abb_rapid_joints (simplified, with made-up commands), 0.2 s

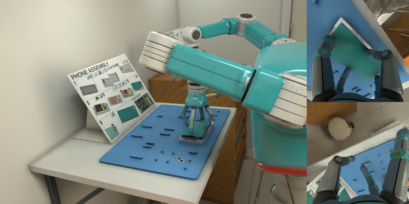R joints 98 80 -82 112 107 -87 -57, 431 -314 126, -1 0 -100, -32 95 0, 22, tips 0 -18 123, 96 0 108, 0 18 123, -96 0 109. L joints 113 24 -93 105 -74 72 -82, 337 -10 46, 0 7 -100, -100 2 0, 57, tips 0 35 123, 76 0 121, 0 -35 123, -76 0 122. Torso joints 340. Base. Camera 83 892 480, 40 -85 -33, -91 -39 -9
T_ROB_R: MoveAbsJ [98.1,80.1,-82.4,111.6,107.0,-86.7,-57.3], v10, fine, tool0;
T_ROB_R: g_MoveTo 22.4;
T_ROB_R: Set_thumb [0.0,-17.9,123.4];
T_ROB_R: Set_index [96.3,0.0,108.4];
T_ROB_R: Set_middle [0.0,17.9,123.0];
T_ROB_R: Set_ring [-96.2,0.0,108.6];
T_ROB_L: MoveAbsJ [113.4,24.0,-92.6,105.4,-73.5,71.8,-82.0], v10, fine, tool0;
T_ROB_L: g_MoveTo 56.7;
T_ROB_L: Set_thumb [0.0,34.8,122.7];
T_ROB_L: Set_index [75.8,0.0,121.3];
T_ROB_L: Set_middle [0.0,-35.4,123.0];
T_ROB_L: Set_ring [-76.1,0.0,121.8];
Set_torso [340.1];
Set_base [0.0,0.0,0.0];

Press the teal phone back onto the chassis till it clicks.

T_ROB_R: Set_thumb [0.0,-17.8,123.4];
T_ROB_R: Set_index [96.3,0.0,108.3];
T_ROB_R: Set_middle [0.0,17.3,123.0];
T_ROB_R: Set_ring [-96.5,0.0,108.5];
T_ROB_L: MoveAbsJ [113.3,24.1,-92.6,105.5,-73.6,71.8,-82.5], v10, fine, tool0;
T_ROB_L: g_MoveTo 41.9;
T_ROB_L: Set_thumb [0.0,27.5,120.8];
T_ROB_L: Set_index [75.1,0.0,121.6];
T_ROB_L: Set_middle [0.0,-23.7,120.1];
T_ROB_L: Set_ring [-76.0,0.0,121.8];
